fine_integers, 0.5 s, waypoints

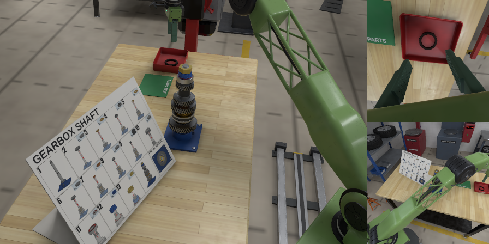R 1041 -299 1012, 0 0 -100, 79 -61 0, 66. Base. Camera -21 924 1772, 50 -63 -60, -76 -65 4
104098,-29930,101190,-28153,-13905,-20,6578,0,0,0

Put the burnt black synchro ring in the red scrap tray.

done
